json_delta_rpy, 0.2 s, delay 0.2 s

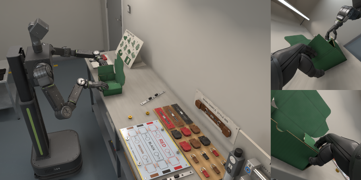R 499 -100 888, 60 -7 -80, 80 -9 60, 41, tips 13 15 104, 17 67 105, 3 70 105, -11 65 103, -23 66 92. L 547 192 906, 15 -60 -79, -20 76 -61, 52, tips 13 -7 104, 17 -71 105, 3 -73 106, -11 -72 102, -24 -73 92. Base. Camera 275 -1713 1947, 24 80 -55, 96 -29 1

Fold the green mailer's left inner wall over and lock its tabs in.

{"right": {"grip": 0.32}, "left": {"position": {"x": 1.8, "y": -19.8, "z": 0.1}, "rotation": {"roll": -0.2, "pitch": 0.0, "yaw": -2.5}, "grip": 0.66}}
